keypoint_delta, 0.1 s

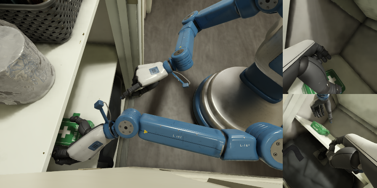R -30 749 349, -45 88 -14, -83 -48 -29, 0, tips 46 111 134, 41 156 172, 8 57 91, -14 54 84, -31 53 77. L -303 617 112, -80 48 36, 42 2 91, 101, tips 22 -5 177, 30 -127 178, 6 -127 178, -18 -128 173, -39 -130 154. Camera 745, -1 91 41, 100 1 0

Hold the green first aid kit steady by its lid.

R483494493498499501498498501t500500500m500500500r500500500l500499501 L502510504489501486506503499t500495500i500506500m500506500r500506500l500506501
